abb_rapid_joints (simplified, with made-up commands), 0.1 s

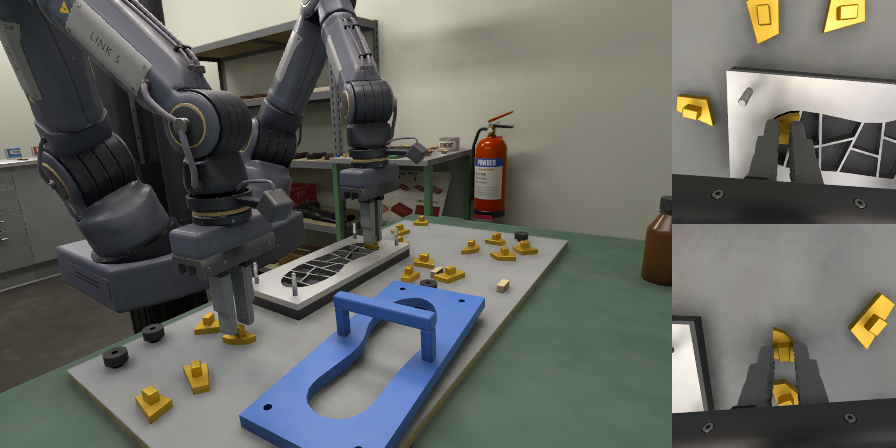R joints 0 31 1 106 -28 47 14, 450 -218 42, 0 0 -100, 12 -99 0, 17. L joints -19 35 -1 106 -25 48 37, 431 94 59, 0 0 -100, 0 -100 0, 9. Torso joints 431. Base. Camera 831 -477 266, -62 74 -25, 77 63 -6
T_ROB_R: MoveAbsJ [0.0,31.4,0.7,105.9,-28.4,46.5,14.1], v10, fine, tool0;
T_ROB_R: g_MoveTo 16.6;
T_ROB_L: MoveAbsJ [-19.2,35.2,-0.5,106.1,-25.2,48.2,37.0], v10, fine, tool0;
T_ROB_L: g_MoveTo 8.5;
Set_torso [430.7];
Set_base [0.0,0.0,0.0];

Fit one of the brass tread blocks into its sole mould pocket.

T_ROB_R: MoveAbsJ [0.2,32.3,0.5,106.1,-28.8,45.3,14.2], v50, fine, tool0;
T_ROB_L: MoveAbsJ [-19.1,36.3,-0.9,106.5,-25.7,46.6,37.3], v50, fine, tool0;
T_ROB_L: g_MoveTo 0.0;
Set_base [-0.2,0.2,0.0];
